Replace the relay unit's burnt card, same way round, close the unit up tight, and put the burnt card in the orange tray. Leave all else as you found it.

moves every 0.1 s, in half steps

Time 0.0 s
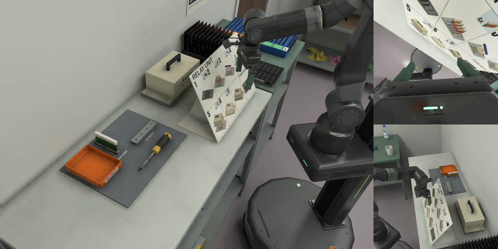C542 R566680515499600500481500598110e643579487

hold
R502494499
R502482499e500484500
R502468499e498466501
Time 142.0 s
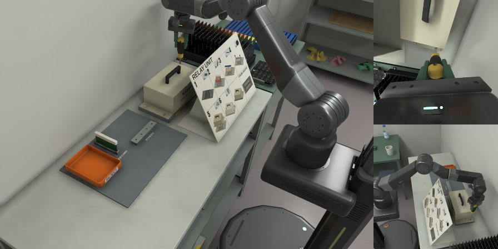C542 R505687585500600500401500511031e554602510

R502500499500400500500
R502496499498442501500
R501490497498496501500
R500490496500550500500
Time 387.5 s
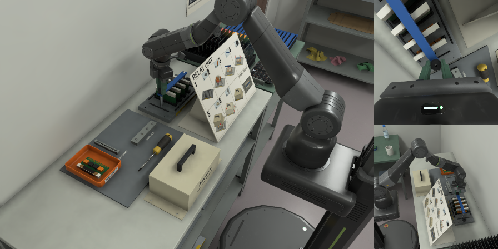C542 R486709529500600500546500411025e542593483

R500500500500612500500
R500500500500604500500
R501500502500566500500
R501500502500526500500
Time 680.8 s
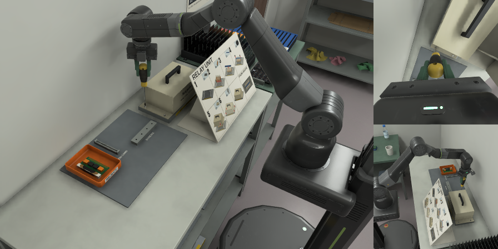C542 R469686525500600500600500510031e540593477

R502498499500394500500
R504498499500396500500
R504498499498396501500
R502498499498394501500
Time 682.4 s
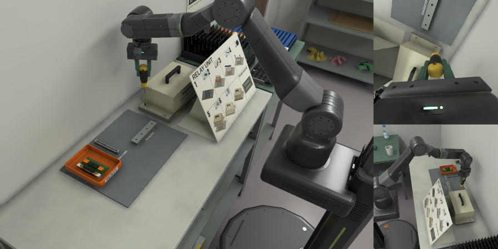C542 R469686525500600500401500490031e540593477

R502500499498438501500
R503504501
R504506499
R504504499500500500500
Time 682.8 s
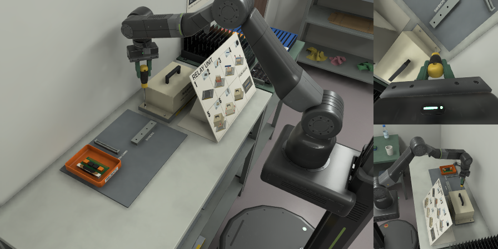C542 R469687525500600500407500463031e540593478

hold
R502502499
hold
hold
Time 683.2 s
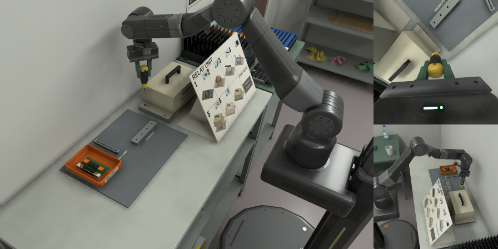C542 R469687525500600500407500463031e540593478

R502502499500544500500
R502502499502588499500
R502502499502606499500
R502502499502608499500
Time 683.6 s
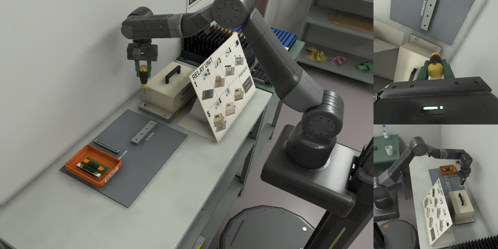C542 R469687525500600500401500513031e540593478

R502502499500608500500
R502502499500608500500
R502502499502610499500
R502502499502610499500
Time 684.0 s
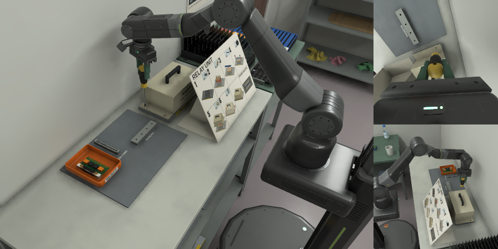C542 R469687525500600500440500580031e540593478

R502502499500608500500
R502502499500608500500
R502502499500610500500
R502502499502610499500
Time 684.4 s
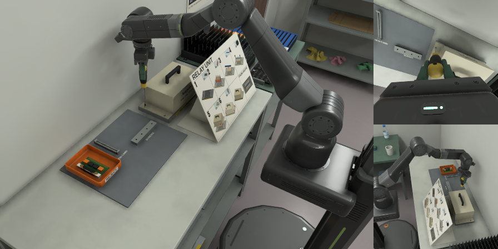C542 R469687525500600500515500599031e540593478

R502502499500608500500
R502502499500608500500
R502502499500608500500
R502502499500608500500
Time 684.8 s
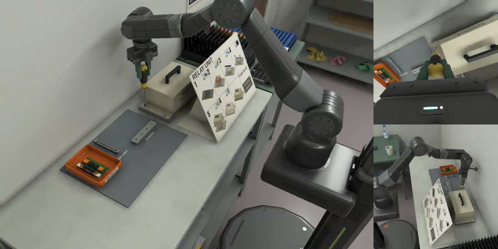C542 R469687525500600500581500558031e540593478

R502502499500610500500
R503502501500610500500
R503502501500608500500
R502502499500608500500
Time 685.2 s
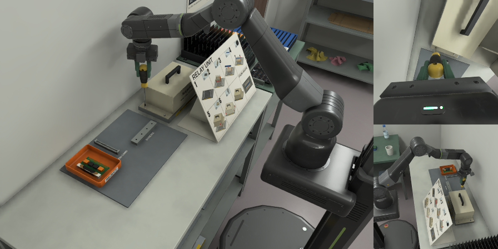C542 R469687525500600500600500492031e540593478

R502502499502608499500
R502502499502608499500
R502502499500610500500
R503502501500602500500
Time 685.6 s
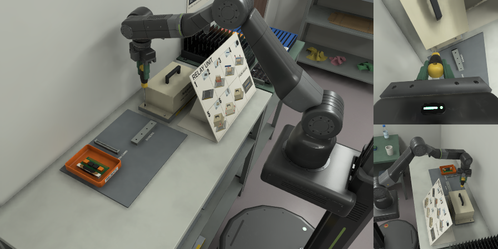C542 R469687525500600500556500417031e540593478

R504496499500556500500
R504492499500504500500
R502490499500452500500
R502494499500414500500
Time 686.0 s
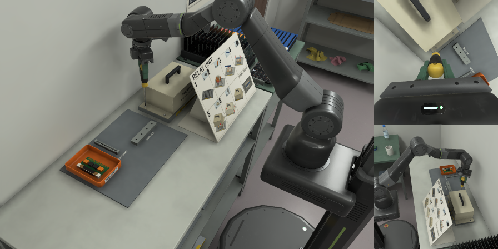C542 R469686525500600500549500413031e540593478

R502498499500398500500
R501498497500396500500
R502498499498394501500
R502498499498394501500
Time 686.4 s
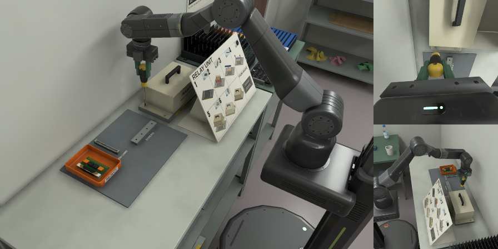C542 R469686525500600500596500472031e540593477

R502498499500396500500
R501498497500396500500
R502498499500394500500
R502498499498394501500
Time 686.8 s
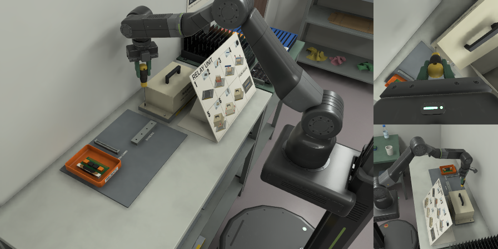C542 R469687525500600500588500547031e540593477

R504498499498394501500
R504498499500396500500
R502498499501396502500
R502498499500394500500
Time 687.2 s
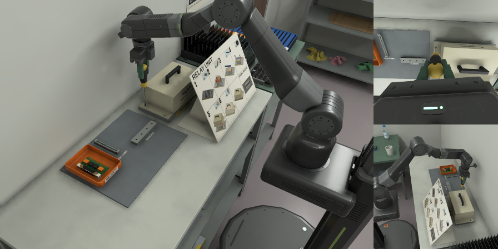C542 R469687525500600500538500592031e540593477

R504498499500394500500
R502498499500394500500
R502496499500394500500
R502498499500396500500
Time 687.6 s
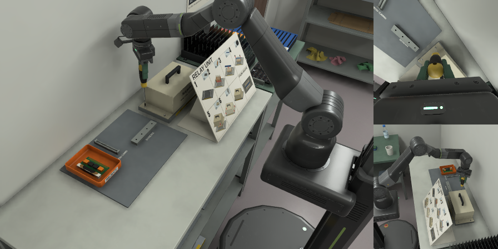C542 R469686525501600500452500588031e540593477

R504498499498396501500
R504498500498394501500
R503498501501394502500
R502498499501394502500
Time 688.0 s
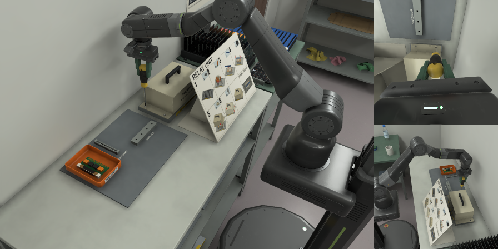C542 R469687525500600500407500538031e540593477

R502498499500394500500
R502498499500402500500
R502502499500440500500
R502502499500478500500
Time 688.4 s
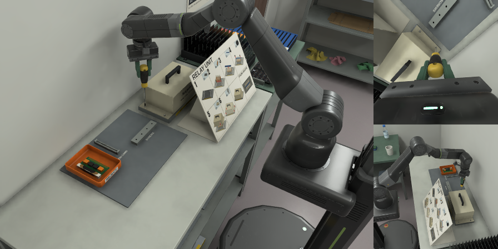C542 R469687525500600500406500465031e540593477

R502504499
R503504501
R503504501500500500500
hold
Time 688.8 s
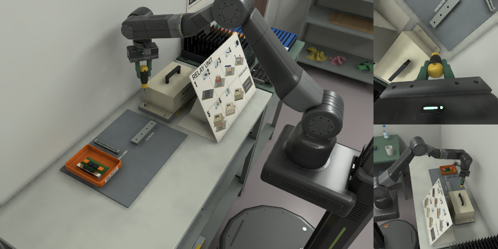C542 R469687525500600500407500463031e540593478

hold
hold
R502502499502544499500
R502502499502588499500
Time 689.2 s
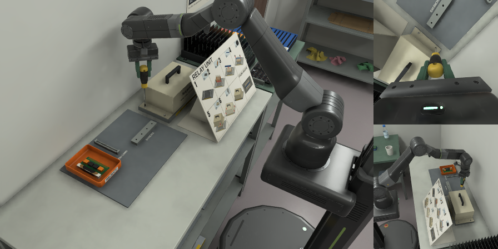C542 R469687525500600500401500483031e540593478

R502502499502606499500
R504502499502610499500
R504502499502610499500
R502502499500608500500
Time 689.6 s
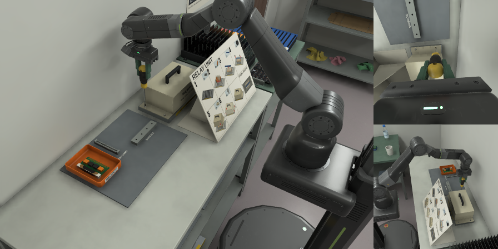C542 R469687525500600500419500559031e540593477

R502502499500608500500
R502502499502608499500
R502502499502610499500
R502502499500610500500
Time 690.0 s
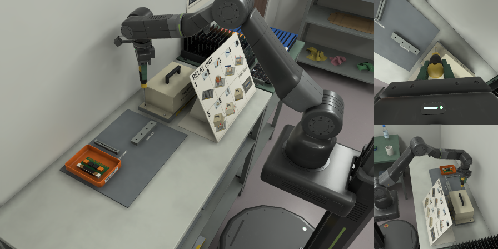C542 R469687525500600500486500599031e540593477

R503502501500608500500
R502502499500608500500
R502502499502610499500
R502502499502610499500
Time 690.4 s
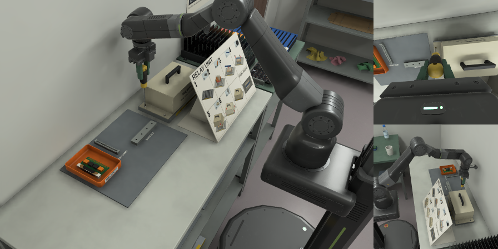C542 R469687525500600500561500579031e540593477

R503502501500608500500
R503502501500608500500
R502502499500608500500
R502502499502608499500
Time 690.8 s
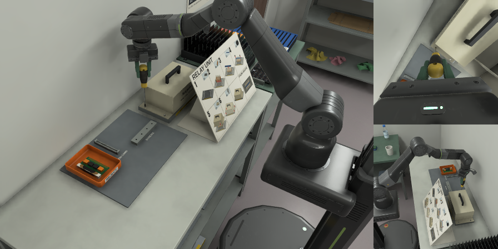C542 R469687525500600500597500522031e540593478

R502502499502610499500
R503502501500610500500
R503502501500608500500
R504502499500608500500
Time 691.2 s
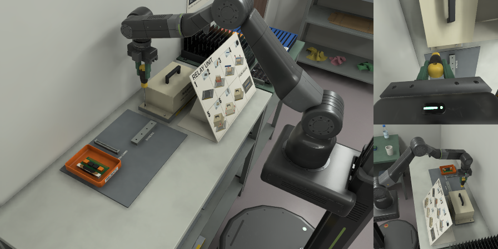C542 R469688525500600499578499438031e540594478

R504502499502608499500
R504502499502600499500
R502496499500558500500
R502492499500504500500
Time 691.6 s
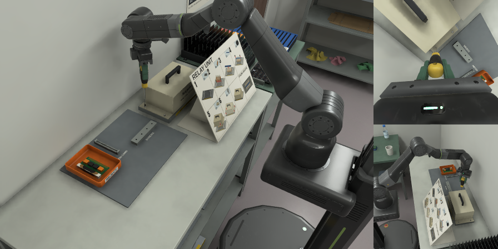C542 R469688525500600500535500406031e540593478

R502490499500452500500
R502494499500414500500
R502496499500398500500
R502498499500396500500
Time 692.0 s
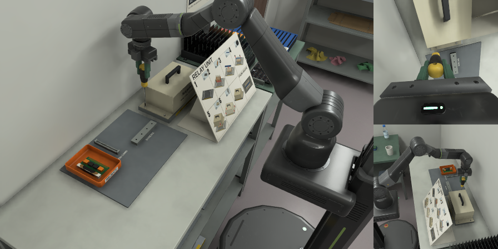C542 R469687525500600500583500445031e540593478

R501498497498396501500
R501498497498394501500
R502498499500394500500
R504498499500396500500
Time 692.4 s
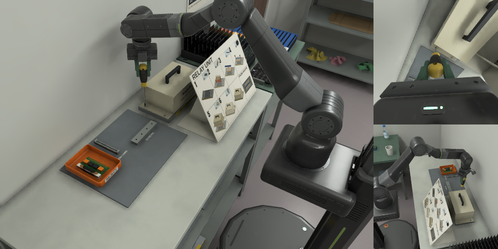C542 R469687525500600500598500520031e540593477

R504498499500396500500
R502498499498394501500
R502498499498394501500
R502498499500394500500
